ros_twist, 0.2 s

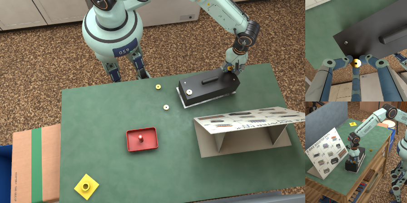R 522 345 122, 0 1 -100, -93 -36 0, 20, tips 0 -18 146, 16 9 146, -16 8 146. Base. Camera 850 -241 1097, -35 18 -92, 51 86 -3

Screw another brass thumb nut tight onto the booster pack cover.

twist: {linear: {x: 0.000, y: 0.000, z: -0.008}, angular: {x: 0.00, y: 0.00, z: 0.00}}
gripper: {position: 0.005}
thumb: {thumb_x: 0.000, thumb_y: 0.000, thumb_z: 0.000}
index: {index_x: 0.000, index_y: 0.000, index_z: 0.000}
middle: {middle_x: 0.000, middle_y: 0.000, middle_z: 0.000}
cmd_vel: {linear: {x: 0.000, y: 0.000}, angular: {z: 0.00}}
